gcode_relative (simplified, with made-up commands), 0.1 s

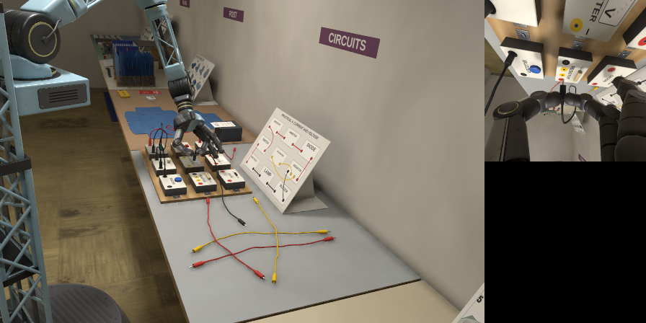R 553 -179 126, -24 -60 -76, 94 -34 -2, 3, tips 0 -19 159, 30 95 176, 0 8 162, -30 95 176. Base. Camera -431 -1201 712, 72 58 -39, 65 -75 8

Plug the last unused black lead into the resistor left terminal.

G91 G1 X0.5 Y1.0 Z-7.9 A-2.2 B0.8 C-0.3 S0.0
